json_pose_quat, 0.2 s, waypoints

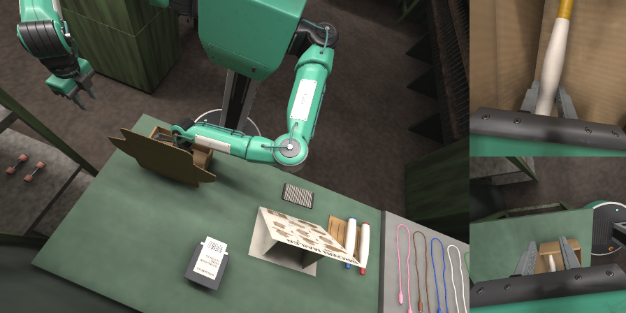R 534 -355 282, 1 -1 -100, -100 -6 0, 38. L 540 -63 26, 37 2 -93, -93 -5 -37, 28. Base. Camera 812 155 864, -46 -3 -89, -36 92 15
{"right": {"position": [0.534, -0.355, 0.282], "rotation": [0.002, 0.727, -0.686, 0.006], "gripper": 0.038}, "left": {"position": [0.540, -0.063, 0.026], "rotation": [0.137, -0.712, 0.676, -0.131], "gripper": 0.028}, "base": [0.000, 0.000, 0.000]}

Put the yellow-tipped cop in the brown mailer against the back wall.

{"right": {"rotation": [0.003, 0.727, -0.686, 0.006]}, "left": {"position": [0.540, -0.063, 0.027], "rotation": [0.137, -0.712, 0.675, -0.133], "gripper": 0.039}}
